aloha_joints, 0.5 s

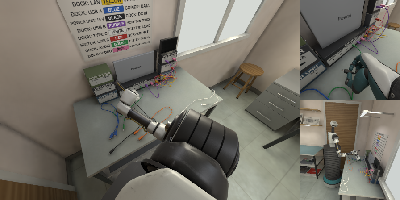R joints 4 22 96 -12 -75 110, 478 -449 873, 55 8 -83, -4 -99 -12, 1, tips 18 35 107, 19 57 109, 6 45 62, -10 42 56, -22 41 51. Torso joints 396. Base. Head -56 48. Camera 40 -70 1496, 36 -55 -75, -83 -56 1
[0.077, 0.387, 1.680, -0.217, -1.304, 1.911, 0.01, 0.018, 0.035, 0.107, 0.019, 0.057, 0.109, 0.006, 0.045, 0.062, -0.010, 0.042, 0.056, -0.022, 0.041, 0.051, 0.396, 0.000, 0.000, 0.000, -0.978, 0.841]

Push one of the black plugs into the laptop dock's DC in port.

[0.361, 0.300, 1.247, -0.307, -1.316, 2.215, 0.00, 0.021, 0.056, 0.092, 0.023, 0.037, 0.094, 0.006, 0.045, 0.062, -0.010, 0.042, 0.057, -0.021, 0.040, 0.052, 0.396, 0.000, 0.000, 0.000, -0.978, 0.841]
